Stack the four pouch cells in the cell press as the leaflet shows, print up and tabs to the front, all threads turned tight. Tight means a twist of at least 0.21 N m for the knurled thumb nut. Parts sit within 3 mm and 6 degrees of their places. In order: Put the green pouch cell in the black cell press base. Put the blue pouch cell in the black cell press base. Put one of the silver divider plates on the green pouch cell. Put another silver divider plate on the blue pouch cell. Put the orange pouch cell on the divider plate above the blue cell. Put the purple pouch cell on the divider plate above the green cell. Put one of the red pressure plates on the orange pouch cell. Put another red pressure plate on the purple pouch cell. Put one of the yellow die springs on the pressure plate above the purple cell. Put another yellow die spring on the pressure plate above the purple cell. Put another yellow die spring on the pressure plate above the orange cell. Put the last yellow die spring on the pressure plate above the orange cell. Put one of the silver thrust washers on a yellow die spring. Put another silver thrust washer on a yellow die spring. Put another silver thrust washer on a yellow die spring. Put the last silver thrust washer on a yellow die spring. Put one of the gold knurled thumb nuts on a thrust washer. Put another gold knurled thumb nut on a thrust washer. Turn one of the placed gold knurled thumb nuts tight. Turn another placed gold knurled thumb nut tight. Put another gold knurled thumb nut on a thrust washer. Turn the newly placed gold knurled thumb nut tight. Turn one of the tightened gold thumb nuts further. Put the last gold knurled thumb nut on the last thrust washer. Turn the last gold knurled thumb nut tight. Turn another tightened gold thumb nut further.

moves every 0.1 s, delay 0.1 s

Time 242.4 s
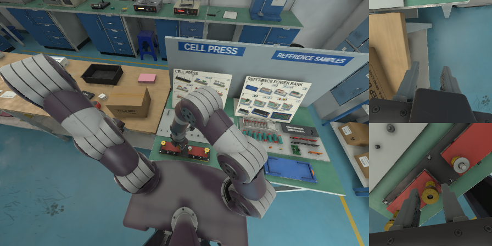C558 R492683318500600500579500439037e511562298 L414665328513598512461517409039e425543301

R501500499501443500500
R501499499501443500500
R501499499500447500484
R501499499500467500500
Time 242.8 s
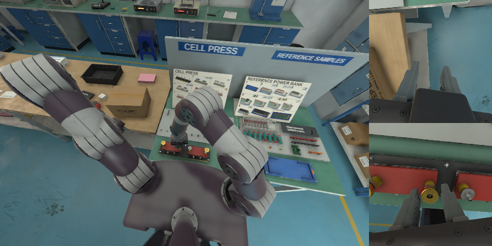C558 R493683317500600500598500520037e511562297 L414665328513598512461517409039e425544301

R500499499500489500500
R501499499500499500493
hold
hold
R501499499500525501500
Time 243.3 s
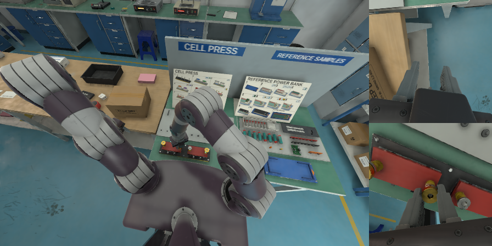C558 R492683317500600500592500539025e511562297 L414665328513598512461517409039e425543301

R501499499500550501500e498499503 Le499500500
R501499499500558500500
R501499499500559500500
R501499499500560501500
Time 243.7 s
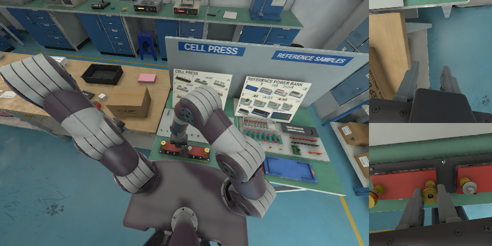C558 R493683317500600500598500481025e511561298 L414665328513598512461517409039e426544301

R502499499500559501500
R502499499500559501500
R502499499500559500500
R502499499500559500500
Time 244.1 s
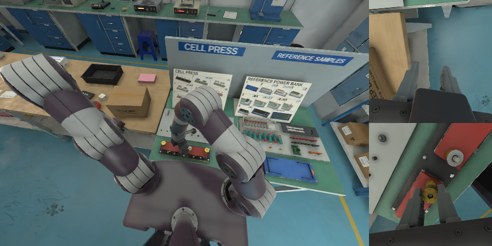C558 R493683317500600500546500411025e511561298 L414665328513598512461517409039e426544301

R502499499500559500500
R502499498500559500500
R502499498500559501500
R502499498500559501500
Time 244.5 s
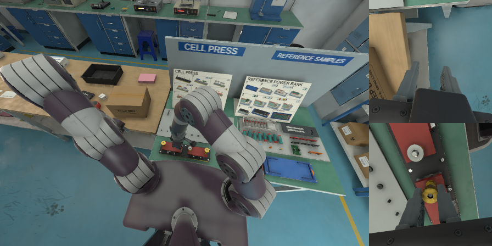C558 R492683318500600501459501409025e511562297 L414665328513598512461517409039e426543301

R502499498500560500500
R502499498499559500500
R502499498499558500500
R501499498500552500500
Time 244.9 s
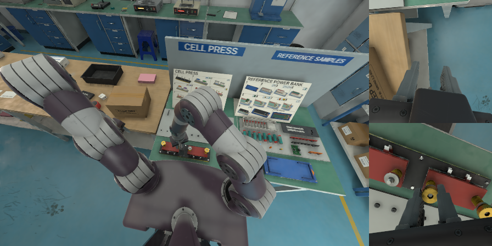C558 R492684318500600501403500475025e511562297 L414665328513598512461517409039e426543301

R501499498500544500500
R501499498500541500500
R501499498500540500500
R501500498500541501500
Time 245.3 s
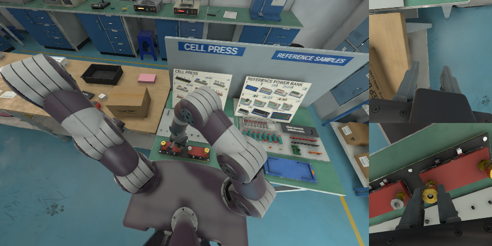C558 R492684318501600500410501545025e510562297 L414665328513598512461517409039e425544301

R501500498500539501500
R501500498500529500500
R501499498500519500500
R501499498500515500500
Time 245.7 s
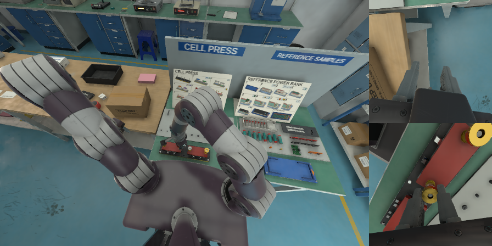C558 R492684318501600500446500584025e511562297 L414665328513598512461517409039e425544301

R501499498500514500500
R501499498500514500500
R501500498500514500500
R501500498500514500500
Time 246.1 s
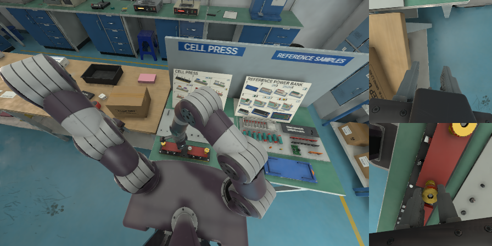C558 R493684317501600500465500594025e511562297 L414665328513598512461517409039e425544301

R501500498500514500500
R501500498500514500500
R501500498500514500500
R501500499500514500500
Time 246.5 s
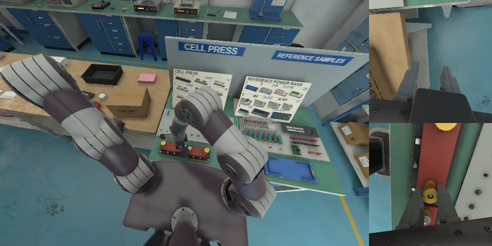C558 R493684317501600500485500599025e511562297 L414665328513598512461517409039e425544301

R501500499500514500500
R501500499500514500500
R501500499500514501500
R501500499500514501500
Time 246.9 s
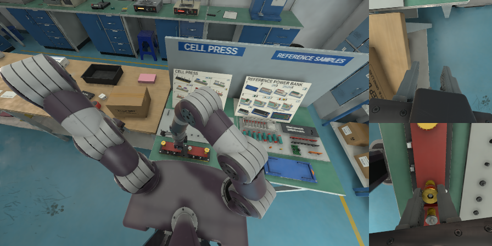C558 R493684318501600500505500600025e511562298 L414665328513598512461517409039e425544301

R501500499500515500500
R501500499500515500500
R501500499500514500500e497499503 Le499501500
R501499499500499500500
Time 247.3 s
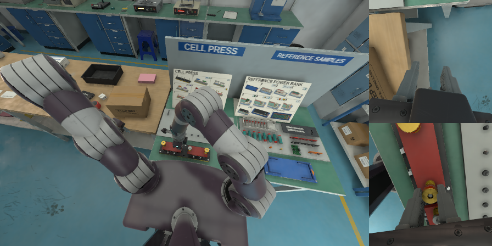C558 R493684318500600500525500597025e511562298 L414665328513598512461517409039e425544301

R501499499500494500500
hold
hold
hold
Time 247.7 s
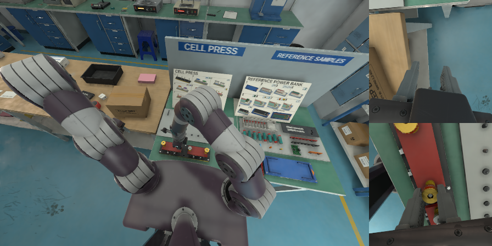C558 R493684318500600500525500597025e510562298 L414665328513598512461517409039e425544301

R501499499500499500512
hold
hold
hold
hold
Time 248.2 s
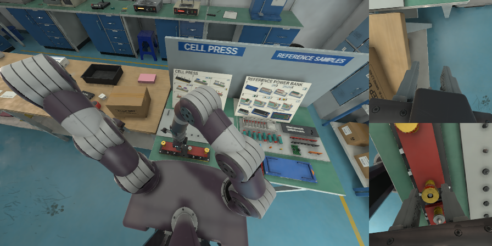C558 R493684317500600499525500597037e510562298 L414665328513598512461517409039e425544301

R500500499500484500500
R500500499500463500500
R501499499500451500500
R501499500500448500500
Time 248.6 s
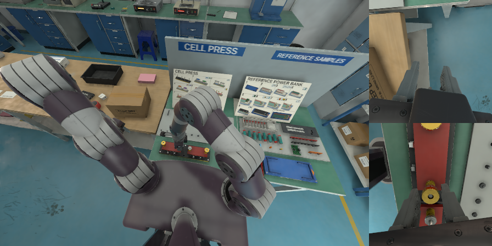C558 R492684318501600499489501599037e510562298 L414665328513598512461517409039e425544301

R501499500500447500500
R501499499500448500500
R501499499500448500500
R500500499500447500500
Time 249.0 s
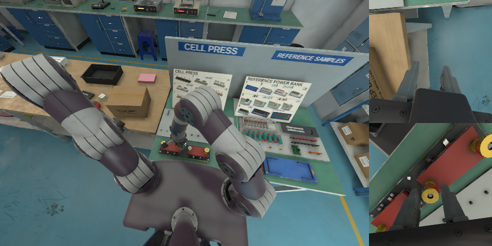C558 R493684318501600500421501561037e510562298 L414665328513598512461517409039e425544301

R500500499500447500500
R501499499500448500500
R501499500500448500500
R501499500500449500484
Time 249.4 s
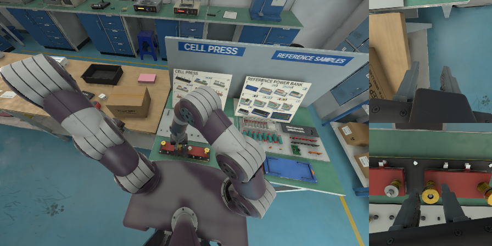C558 R492684318500600500401500486037e510562298 L414665328513598512461517409039e425544301

R500499499500463500500
R500499499500485500500
R501499499500497500493
R501499499500500500500
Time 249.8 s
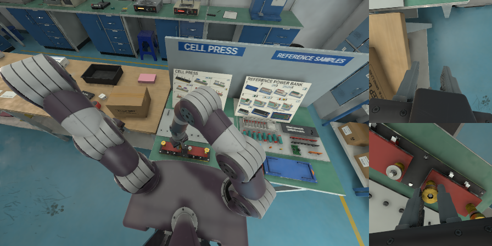C558 R492684318500600500416500446025e510562298 L414665328513598512461517409039e425544301

R501499499500517500500
R501499499500541500500
R501500499500556500500
R501500499500559500500
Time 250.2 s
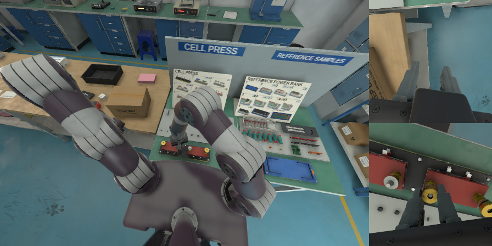C558 R492684318500600500402500482026e510562298 L414665328513598512461517409039e425544301

R501499499500560500490
R500499499500559500490
R500499499501559501490
R500499499501559501500
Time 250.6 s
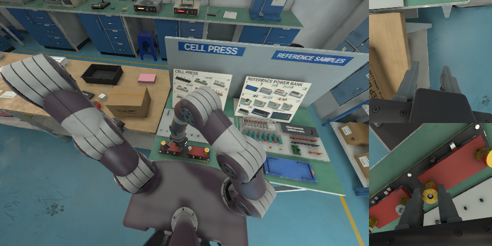C558 R492684318501600499424501564027e510562298 L413665328513598512461517409039e425544301

R500499500500560500490
R501500500500559500512
R501500500501541501500
R501499499501517501500
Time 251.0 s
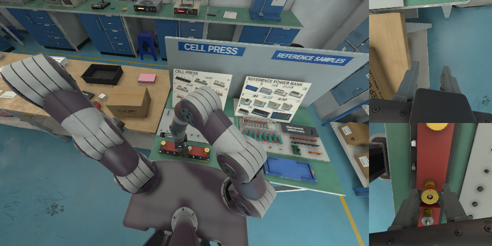C558 R492684318500600499498501600039e511562298 L414665328513598512461517409039e425544301

R501499498500504500500
hold
hold
R501494499
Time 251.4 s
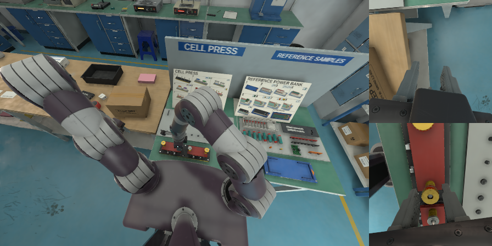C558 R492684318500600500507500600039e511562298 L414665328513598512461517409039e425544301

R500488500500496500500
R498486500500477500500
R495487500500457500500
R492491500500448500500
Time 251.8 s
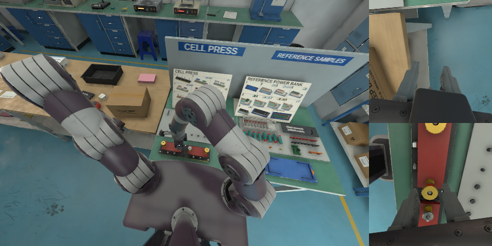C558 R491679318500600500482500598039e512559296 L414665328513598512461517409039e425544301

R490496501500446500500
R490498501500445500500
R491499500500445500500
R492499501500445500500
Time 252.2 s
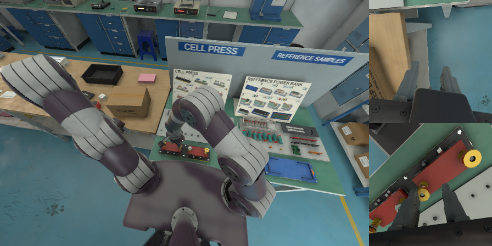C558 R487678319500600500416501554039e511559295 L414665328513598512461517409039e425544301

R492499501500445500500
R492499500500445500500
R492500500500445500500
R492500501500445500500
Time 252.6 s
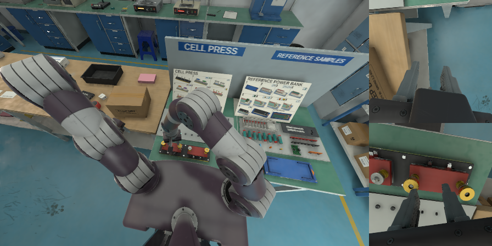C558 R483678319501600500404500474039e509560294 L414665328513598512461517409039e425544301

R492499501500445500500
R493499500500445500500
R493499500500445500500
R492499500500445500500
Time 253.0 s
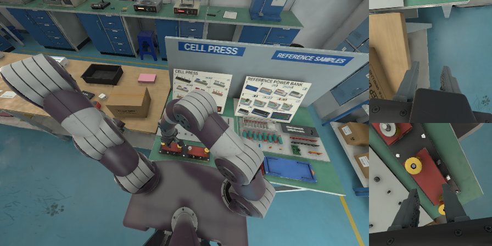C558 R479678320501600500455500410039e507561294 L414665328513598512461517409039e425544301

R492499501500445500500
R492499501501445500500
R493499501501445501500
R492499501500445500500
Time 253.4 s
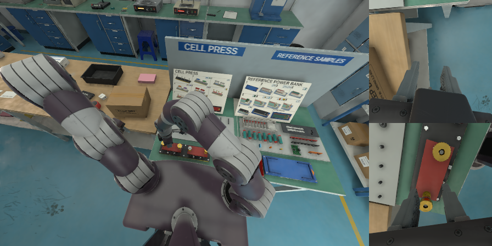C558 R476678320501600500537500407039e505563294 L414665328513598512461517409039e426544301

R492499500500445500500
R492499500500445500500
R491499501500445500500
R490500501500445500500
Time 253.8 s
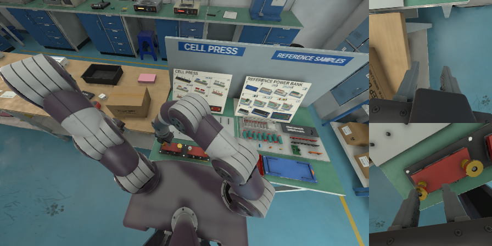C558 R472678321500600500594500465039e504564294 L414665328513598512461517409039e426544301

R490501501500446500500
R491505501501445501500
R494510500501450501500
R497512499500469500500
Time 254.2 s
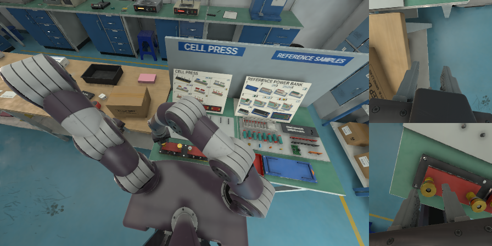C558 R467679322500600500589500545039e501567294 L414665328513598512461517409039e426543301

R500511499500489500481
R501506499
hold
hold
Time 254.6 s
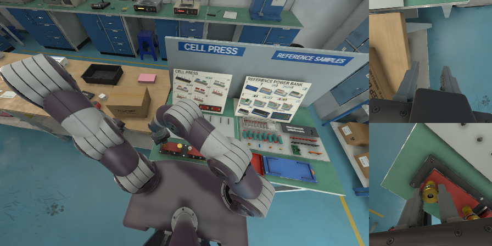C558 R467683322500600500579500561027e499570295 L414665328513598512461517409039e425544301

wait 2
R500500499500526501490
R500500499500551501500
R500501499500559501500
R500501499500560501500
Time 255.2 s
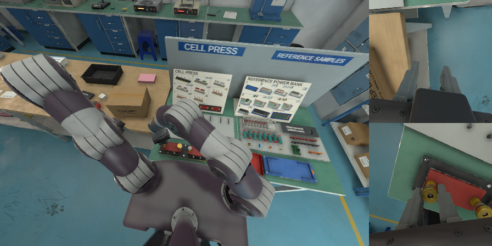C558 R467683322500600500596500528027e499570295 L414665328513598512461517409039e425544301

R500501499500560501500
R500500499500560501500
R500500499500561501500
R500500500500561501500
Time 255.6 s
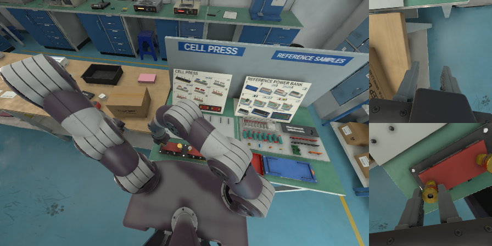C558 R467683322500600501582500443027e499571295 L414665328513598512461517409039e425544301

R500500500500560501500
R500500500500560501500
R500500500500561501500
R500500500500561501500
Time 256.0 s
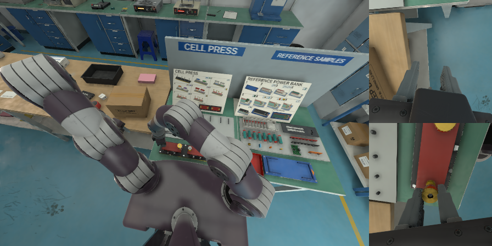C558 R467683322501600500507500400027e499571295 L414665328513598512461517409039e425544301

R500500500500560501500
R501500500500560501500
R502500499500560500500
R502500499500558500504
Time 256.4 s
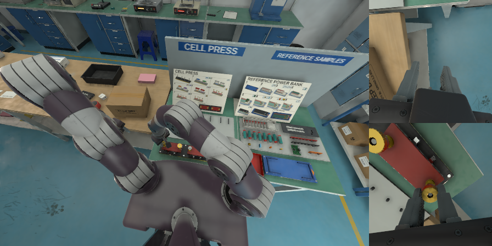C558 R467683322500600500425500433025e500571295 L414665328513598512461517409039e426544301

R501500498500552500500
R501500498500546500500
R501500498500544501500
R501500498500542501500
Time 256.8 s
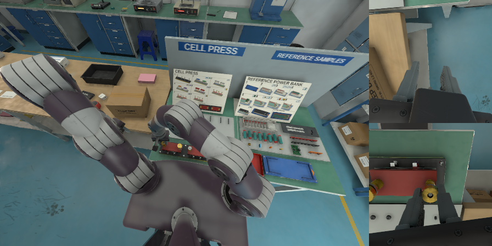C558 R467683322500600500400500506025e500571295 L414665328513598512461517409039e425544301

R500500499500532500500
R501499499500485500490
R501499499500473500490
R501499499500490500490
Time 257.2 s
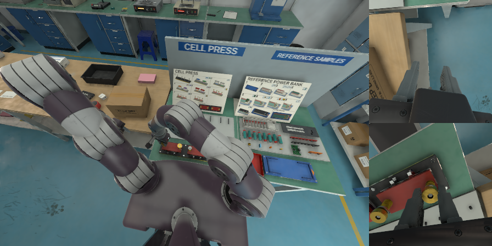C558 R467683322500600499405500532027e500571295 L414665328513598512461517409039e426544301

hold
hold
R501499499500524500500
R501499499500548500500
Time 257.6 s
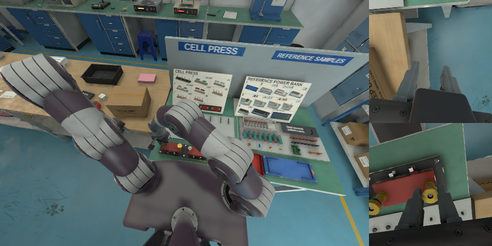C558 R467683322500600499404500528027e500571295 L414665328513598512461517409039e426543301

R501499499501557500500
R501499499501558500500
R501499499500558501500
R501499499500554501513
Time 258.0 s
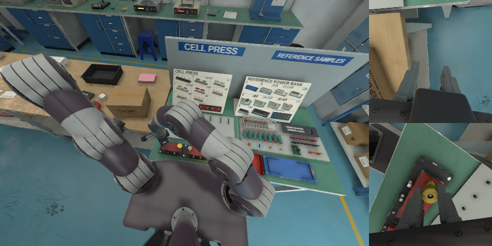C558 R467683322500600500456500590027e500571295 L414665328513598512461517409039e426543301

R501499499500535500500
hold
hold
hold
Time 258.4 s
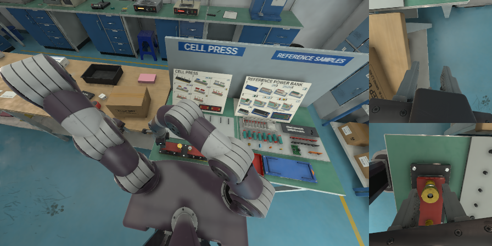C558 R467683322500600500496500600039e500571295 L414665328513598512461517409039e426543301

hold
R501491499
R504484500500499500500
R519481504500490500500
R537483508500479500500
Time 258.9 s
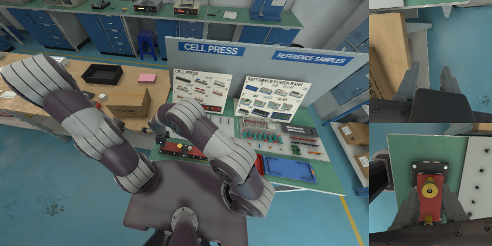C558 R469679323500600500493500600039e501568294 L414665328513598512461517409039e426543301

R547490511500467500500
R550498512500457500500
R547502511500452499500
R543503510501452499500
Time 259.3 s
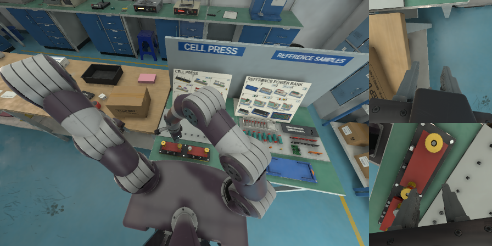C558 R488676327499600500443500582039e512561297 L414665328513598512461517409039e425544301

R540505509501452499500
R539507508500452499500
R538508509500452499500
R537510509501452499500
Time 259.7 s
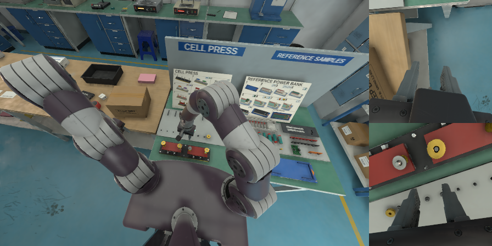C558 R505679332499600500403499524039e521560302 L413665328513598512461517409039e425544301

R538511508501452499500
R538512508500452499500
R540513509500452499500
R541514509501452499500
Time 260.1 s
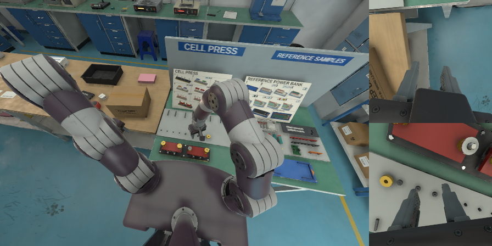C558 R520684336499600499411499454039e530563307 L413665328513598512461517409039e425544301

R543517510501454499500
R544518510501458499500
R537516508500468499500
R526512505500480499500
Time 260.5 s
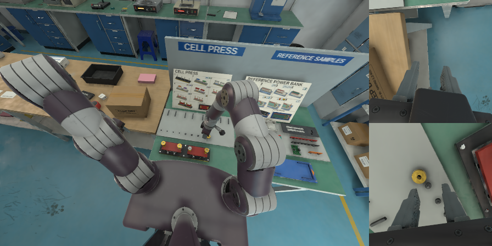C558 R538691340499600499457499410039e541568314 L413665328513598512461517409039e425544301

R514506502501490499500
hold
R501500499
hold
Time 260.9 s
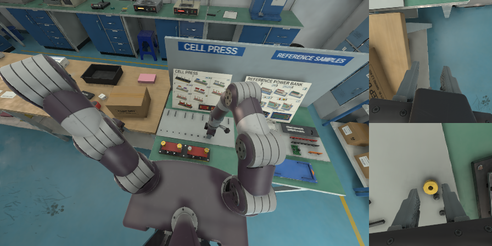C558 R543693341500600500470500405039e546571316 L413665328513598512461517409039e425544301

hold
hold
R501505499
R501511499
R500514499
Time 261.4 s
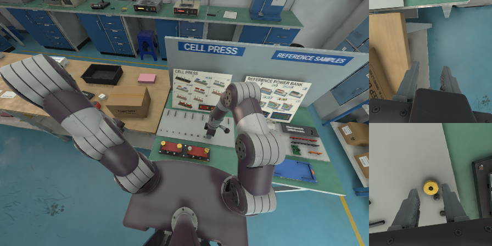C558 R543694342500600500469500405039e545572316 L413665328513598512461517409039e425544301

R500513499
R501509500
R501505499
R501502498
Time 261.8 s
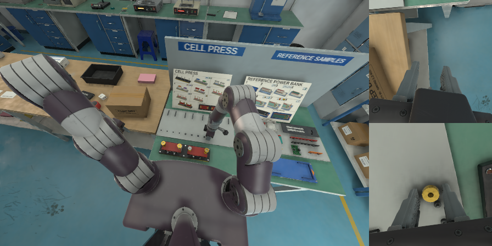C558 R543700342500600500469500405039e545577318 L413665328513598512461517409039e425544301

hold
R501499499500500501500
R501499500500500501482
hold
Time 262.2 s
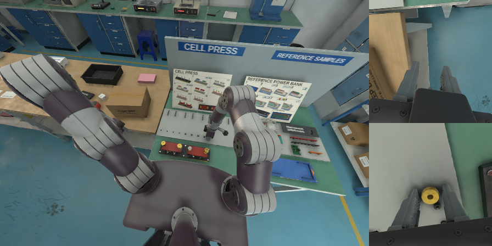C558 R543701341500600500469500405039e545577319 L413665328513598512461517409039e425544301

R500499499
R500499499500500500493
hold
hold
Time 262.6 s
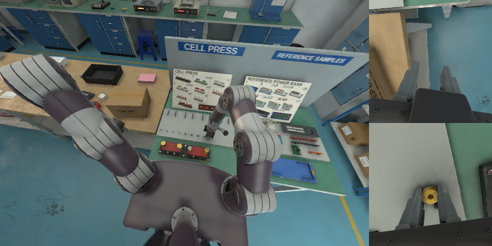C558 R543701342499600500470499405025e545577319 L413665328513598512461517409039e425544301

R501494499
R501488499
R501482499
R500478497500498500500
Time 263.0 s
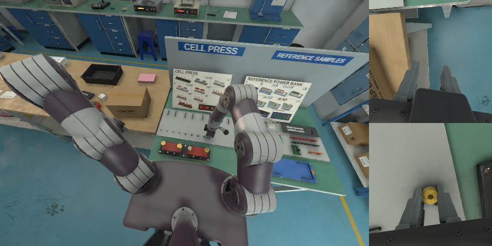C558 R543697341499600500469500405025e546575318 L413665328513598512461517409039e425544301

R495470494500487500500
R489465489500474500500
R483470483500463500500
R478478479499456500500
